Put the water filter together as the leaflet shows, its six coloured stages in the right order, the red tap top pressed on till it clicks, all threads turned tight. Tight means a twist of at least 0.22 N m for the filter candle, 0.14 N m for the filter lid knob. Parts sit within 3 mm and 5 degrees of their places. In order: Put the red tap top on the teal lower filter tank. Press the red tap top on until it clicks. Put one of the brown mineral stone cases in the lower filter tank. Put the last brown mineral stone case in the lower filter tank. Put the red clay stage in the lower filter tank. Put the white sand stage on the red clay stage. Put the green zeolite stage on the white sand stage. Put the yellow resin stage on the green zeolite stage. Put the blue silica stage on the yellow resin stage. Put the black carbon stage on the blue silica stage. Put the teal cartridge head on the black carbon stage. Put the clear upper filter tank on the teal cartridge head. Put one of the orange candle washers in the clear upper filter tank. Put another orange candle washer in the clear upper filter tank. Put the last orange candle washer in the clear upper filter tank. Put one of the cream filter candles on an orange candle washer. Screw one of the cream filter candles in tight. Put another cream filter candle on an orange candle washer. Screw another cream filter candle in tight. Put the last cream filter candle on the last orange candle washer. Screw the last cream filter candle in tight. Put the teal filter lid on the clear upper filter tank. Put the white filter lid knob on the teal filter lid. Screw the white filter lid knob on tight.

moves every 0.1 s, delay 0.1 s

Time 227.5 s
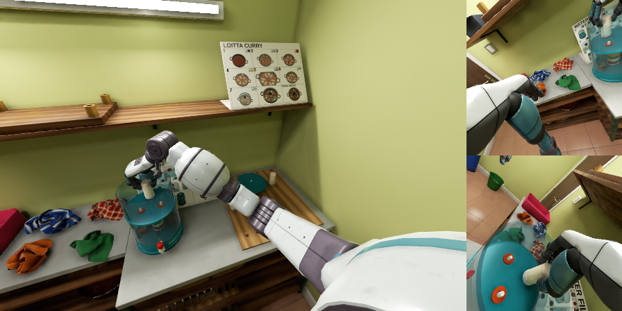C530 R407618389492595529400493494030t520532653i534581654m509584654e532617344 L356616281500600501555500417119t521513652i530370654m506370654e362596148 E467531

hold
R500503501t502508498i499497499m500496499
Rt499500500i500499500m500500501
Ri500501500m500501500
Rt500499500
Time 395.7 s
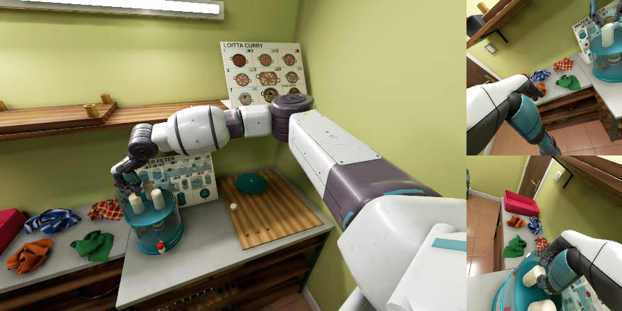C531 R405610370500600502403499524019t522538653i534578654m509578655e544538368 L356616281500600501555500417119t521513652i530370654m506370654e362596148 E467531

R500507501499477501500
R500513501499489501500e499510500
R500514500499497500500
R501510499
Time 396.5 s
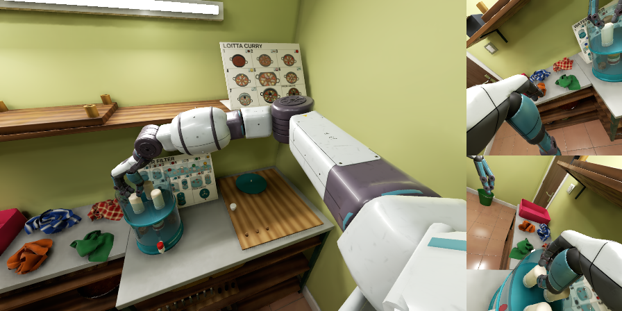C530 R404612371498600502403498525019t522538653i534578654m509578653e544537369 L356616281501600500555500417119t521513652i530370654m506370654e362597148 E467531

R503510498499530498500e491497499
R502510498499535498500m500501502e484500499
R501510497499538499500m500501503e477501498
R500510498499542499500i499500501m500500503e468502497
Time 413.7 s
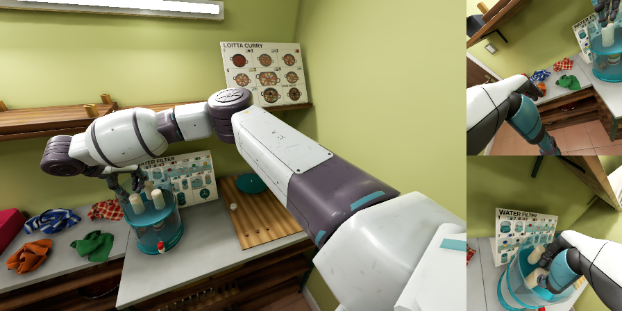C531 R403609369499600501551500586019t521539653i533578655m509578655e501533357 L356616281500600501555500417119t521513652i530370654m506370654e362596148 E467531

R500500500500492500500t500496500i500503500m500503500
R500501500500484501500t500493500i500507500m500507500
R501500500501477502500t500490500i500509500m500510500e523491508
R502500500501471503500t500489500i500511500m500511500
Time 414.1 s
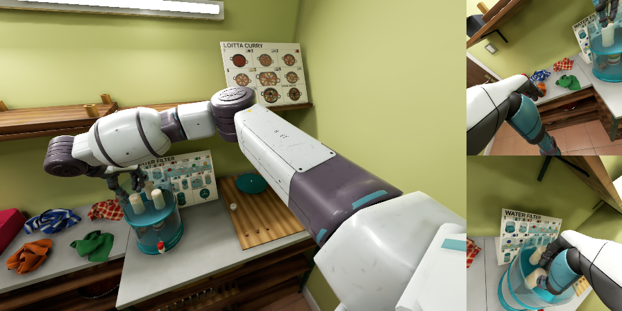C530 R403610369499600501536500593028t521534653i534583655m509583655e507531360 L356616281501600501555500417119t521513652i530370654m506370654e362596148 E467531

R502499501500466503500t500491500m500508500
R502501501499462503500t500495500e542496512
R501500501499461503500
R501499501499461504500e545501510
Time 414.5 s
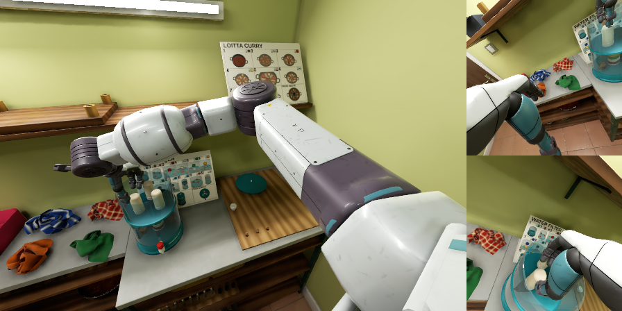C531 R403609370496600500484499599047t521524653i534592655m509592655e523529364 L356616281501600501555500417119t521513652i530370654m506370654e362596148 E467531

R501500501499461504500
R501499502498462504500
R501499501498466503500e531505504
R501499502498472502500
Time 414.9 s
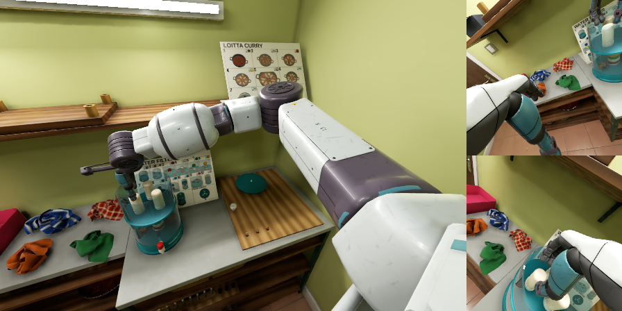C531 R404609370494600496433499575048t521524653i534592655m509592655e539531367 L356616281501600501555500417119t521513652i530370654m506370654e362596148 E467531

R499499501498479502500
R499500501498486502500
R500500501499493501500
hold
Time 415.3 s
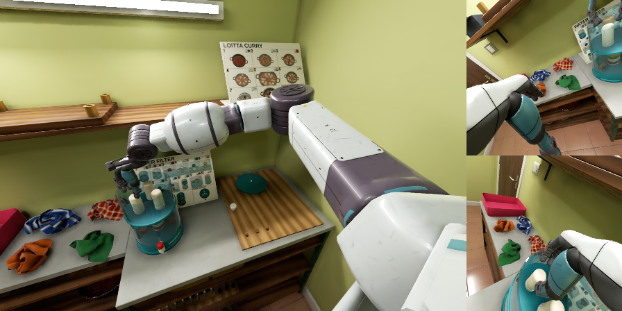C531 R404609370494600493415499553048t521524653i534592655m509592655e543532368 L356616281501600501555500417119t521513652i530370654m506370654e362596148 E467531

hold
hold
hold
hold
R500509500
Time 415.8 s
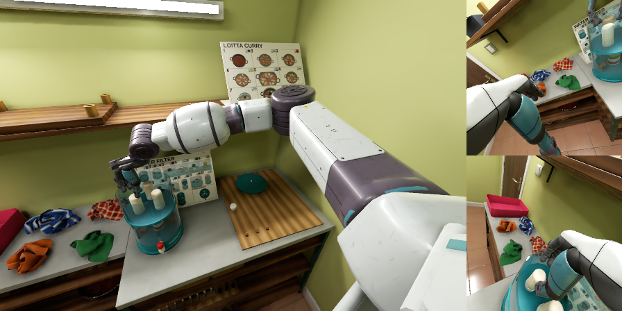C531 R404609370494600492415499552048t521524653i534592655m509592655e543532368 L356616281500600501555500417119t521513652i530370654m506370654e362596148 E467531

R501518500e499507501
R501521501e498508501
R500515501e499506500
R500508500
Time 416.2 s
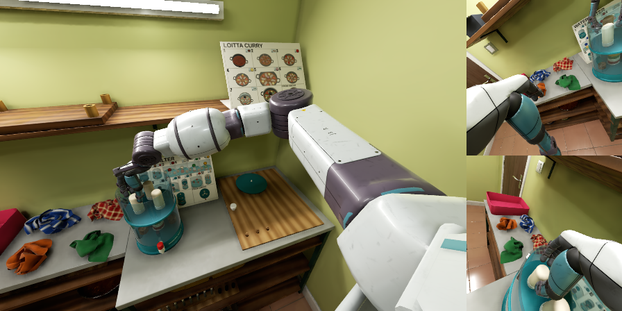C531 R404616370494600492415499552048t521524653i534592655m509592655e542535368 L356616281500600501555500417119t521513652i530370654m506370654e362596148 E467531

hold
hold
hold
hold
hold
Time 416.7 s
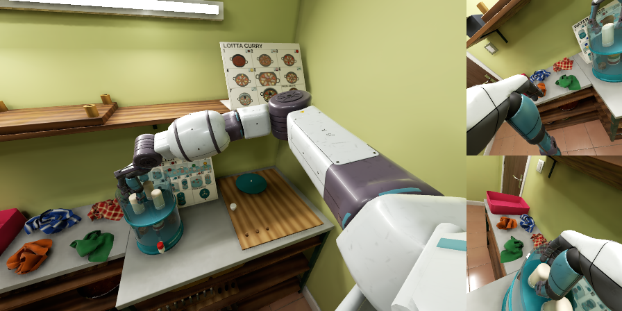C531 R404617370494600492415499552048t521524653i534592655m509592655e542536368 L356616281500600501555500417119t521513652i530370654m506370654e362597148 E467531

R500500500500499500500t500505500i500497500m500496500
Rt500506500i500495500m500495500
Ri500495500m500495500
Rt500504500i500495500m500495500
Rt500503500i500495500m500495500
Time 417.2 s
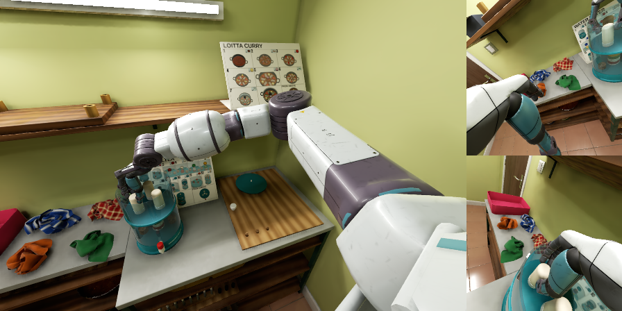C531 R404617370494600492414499552037t521529653i534587655m509587655e542536368 L356616281500600501555500417119t521513652i530370654m506370654e362597148 E467531

Rt500499500i500495500m500495500
Ri500495500m500494500
Rt500501500i500499500m500499500
Rt501514497i499494498m500494497
Rt502527493i498489496m499489495
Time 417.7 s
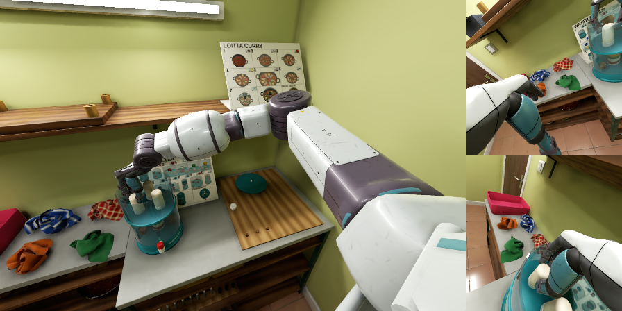C531 R404617370494600492414499552032t521530653i534582655m509582655e542536368 L356616281501600501555500417119t521513652i530370654m506370654e362597148 E467531

R501502500t503534489i498484495m499485493
R500504500
R500505501i498484495m499485494
R500507501499502500500
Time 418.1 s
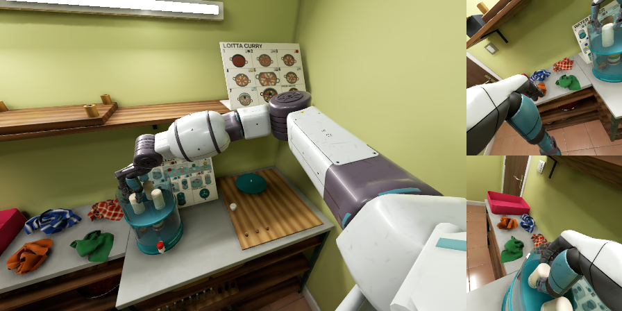C530 R404618371494600492414499552028t521532653i534582654m509581654e542537369 L355616281500600501555500417119t521513652i530370654m506370654e362597148 E467531

R500507500499508500500
R500507500500514499500
R500507500500517499500
R500506501500518500500e491501500
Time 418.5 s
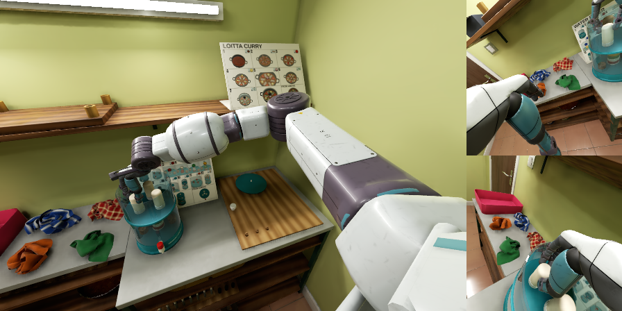C530 R404618370492599493424499565028t517533652i534581654m508582654e540537369 L355616281501600500555500417119t521513652i530370654m506370654e362597149 E467531

R501506501500519500500t509531490m500483494
R501506501500518499500
R501506501500511499500
R501506501501505500500t513531490
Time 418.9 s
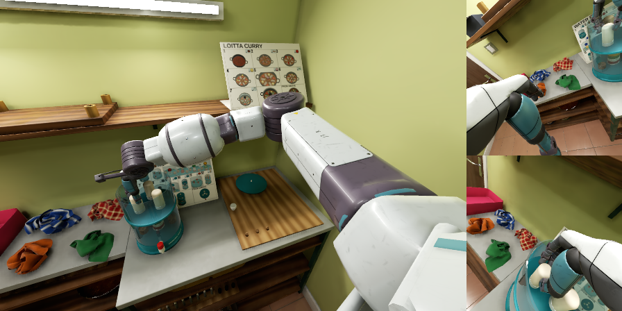C530 R404617370491599494440499580027t514534652i534580654m510583654e537537368 L356616281501600501555500417119t521513652i530370654m506370654e362597148 E467531

hold
R501506502t515531490m498482493
hold
hold
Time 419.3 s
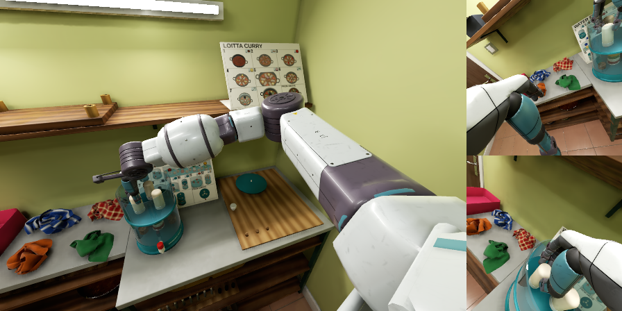C530 R404617370490599495441498580027t515534652i534580654m509583654e537537368 L356616281500600501555500417119t521513652i530370654m506370654e362596148 E467531

R501504502499501499500t508516497i498492498m500491497
R501501502t499500500i500499500m501500500
Rt500499500i500501500
Rm500501500
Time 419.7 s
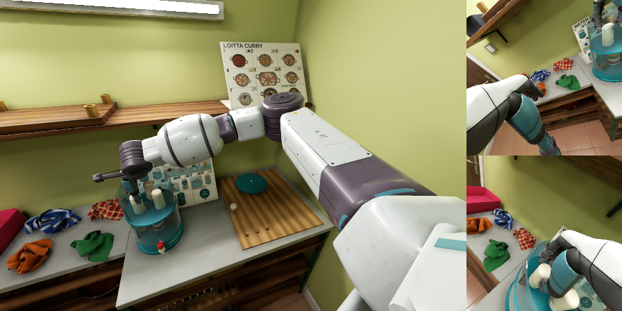C531 R404617370491599494441499581031t514531652i535581654m510584655e537537368 L356616281501600501555500417119t521513652i530370654m506370654e362596148 E467531

Rt501500500i500501500m500501500
Ri500501500m500501500
R500498499t500496500i500505500m500505500
R500493499t504494501i499508500m500507500
R501485499500501500500t505494501i499508500m500505500e502489499
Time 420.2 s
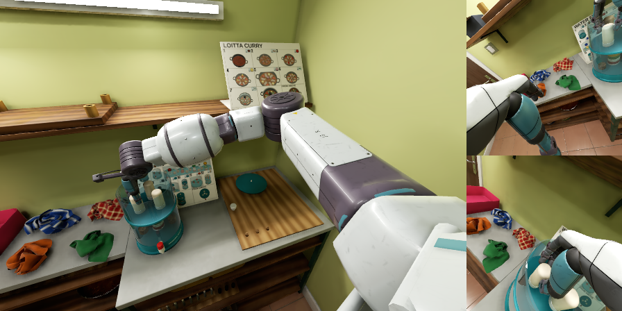C531 R404617370491599494441499581037t514529652i535585654m510587655e537536368 L356616281500600501555500417119t521513652i530370654m506370654e362596148 E467531

R502478498t505497501i499503501e502485499
R505474494501503499500t503500500e502484498
R509475489501507498500t502501500i500499500e501484498
R512481485501511497500e496484497
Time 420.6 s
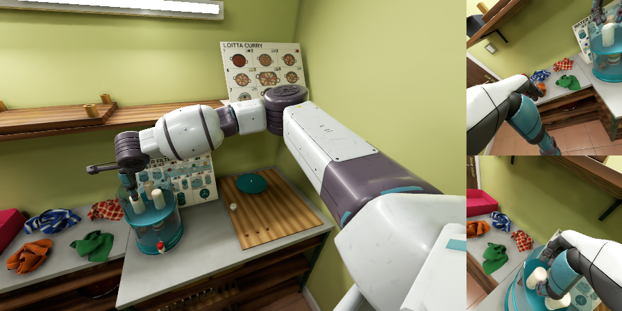C531 R406607368492600496445499583045t520525653i534590655m510591655e538529367 L356616281500600501555500417119t521513652i530370654m506370654e362596148 E467531

R515493481502515496500e491488498
R517500479502517495500e486491497
R517503479502517495500e483493497
R514503482501514496500e485494497
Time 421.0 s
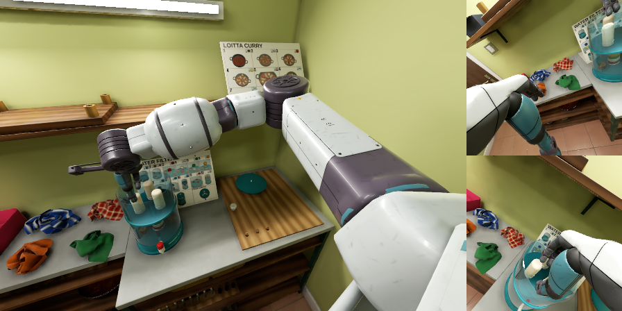C531 R413603360496600499465499594044t521526653i534590655m510591655e534525366 L356616281500600501555500417119t521513652i530370654m506370654e362596148 E467531

R512505486500510496500
R507502492
hold
R500502500500500499500
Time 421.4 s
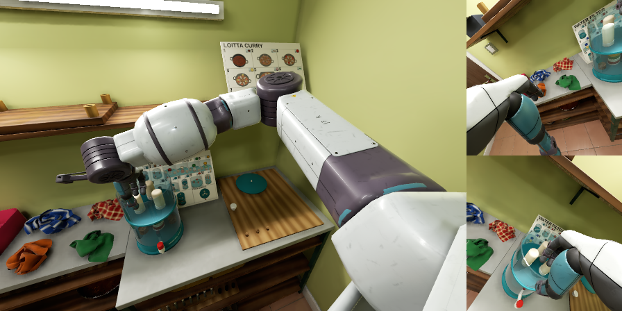C531 R418604355499600500476499597044t521526653i534590655m510591655e531524365 L356616281500600501555500417119t521513652i530370654m506370654e362596148 E467531

hold
hold
hold
R500507500t501503500i500497500m499496500
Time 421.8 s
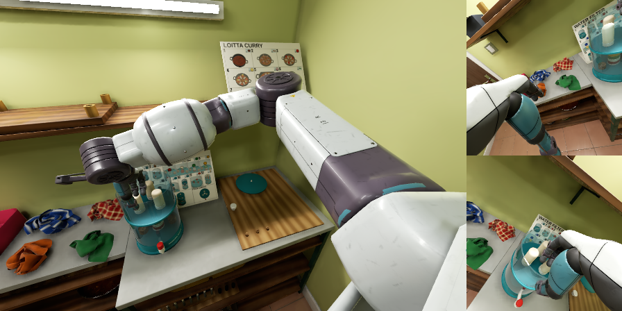C531 R417604355500600501476499597044t521526653i534590655m510591655e531524365 L356616281500600501555500417119t521513652i530370654m506370654e362596148 E467531

R501513500t501507500i500493500m499492500
R501516500t500510500i500490500m500489500
R500514500t500509500i500495500m500494500
R500514500t500503500i500495500m500495499
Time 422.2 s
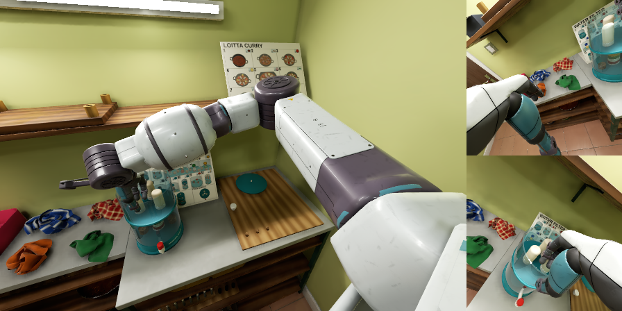C531 R418610355500600500476499597028t521534653i534582655m509582655e530528366 L356616281500600501555500417119t521513652i530370654m506370654e362596148 E467531

R500513500t500502500
R500508500t500504499i499496499m500496499e498502500
Rt500499500i500499500m500499500e499498499
R500500500t500501500i500499500
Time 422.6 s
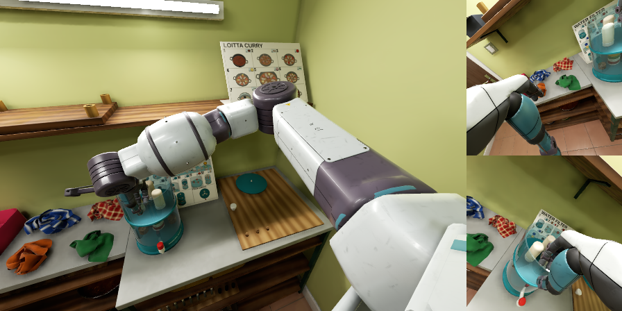C531 R418614355500600501476499597019t521538653i533578654m509578654e530529366 L356616281500600501555500417119t521513652i530370654m506370654e362596148 E467531

Rt501508498i500496499m500497499
Rt500500501i500500501m500501500
Rt500499501i500501501
Rm500502501
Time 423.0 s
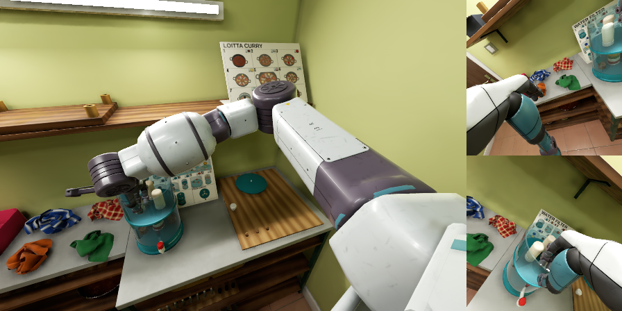C531 R418614355500600500476499597016t522540653i534577655m509577654e530530366 L356616281501600501555500417119t521513652i530370654m506370654e362596148 E467531

R500499500
hold
hold
hold
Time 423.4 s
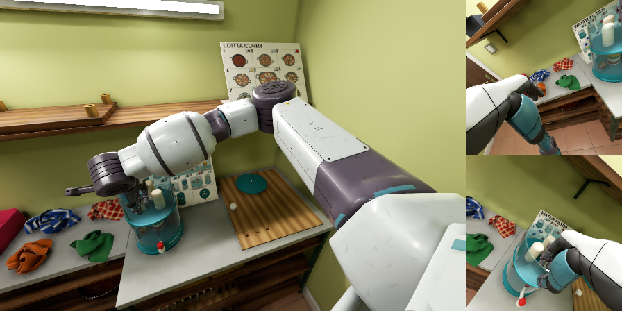C531 R417614355500600501476499597020t521538654i534578655m509578654e530530366 L356616281500600501555500417119t521513652i530370654m506370654e362596148 E467531

Rt500503500i500496500m500498500
Rt500506500i500493500m500495500
Rt500506500m500495500
Rt500506500i500493499m500495500
Rt500505500i500493500m500495500
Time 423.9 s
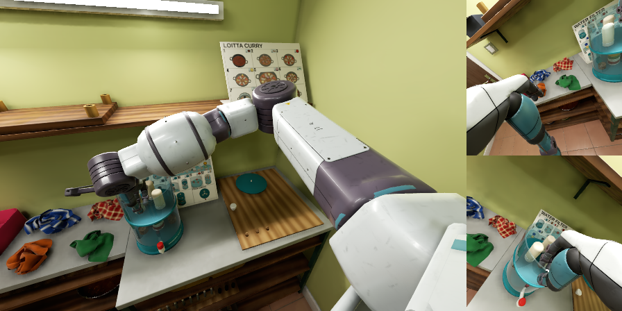C531 R418614355500600500476499597009t522543654i534571655m509574655e530530366 L356616281500600501555500417119t521513652i530370654m506370654e362596148 E467531

Rt500500499i500494500m500495500
Rm500495500
Rm500495500
Rt500507499i499496499m500499499
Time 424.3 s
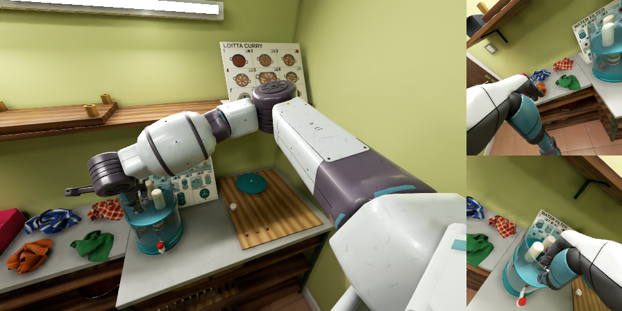C531 R417614355500600501476499597003t522543653i534566655m509568655e530530366 L356616281500600501555500417119t521513652i530370654m506370654e362596148 E467531

Rt501514496i498493497m500497497
R501500500500499500500t502520494i498491496m499495496
R502500501500498500500t502520493i498490496m499494497
R502500502500497500500
